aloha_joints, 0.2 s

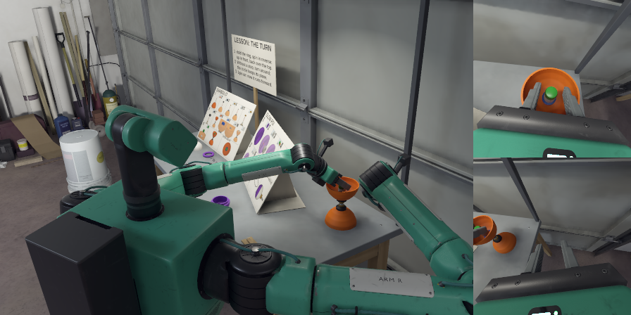R joints 86 74 -76 121 -124 76 60, 611 -408 221, 69 -14 -71, -19 -98 1, 36. L joints 77 -2 -71 64 -134 57 32, 781 -189 157, 62 -44 -65, -58 -82 0, 44. Torso joints 601. Base. Camera -468 -586 871, 76 50 -42, 52 -85 -7
[1.351, -0.032, -1.242, 1.122, -2.338, 1.000, 0.551, 0.40, 1.507, 1.291, -1.326, 2.109, -2.170, 1.325, 1.042, 0.32, 0.601, 0.000, 0.000, 0.000]

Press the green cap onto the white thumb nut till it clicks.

[1.369, -0.025, -1.232, 1.144, -2.326, 1.027, 0.555, 0.40, 1.507, 1.291, -1.326, 2.110, -2.170, 1.326, 1.042, 0.32, 0.602, 0.000, 0.000, 0.000]
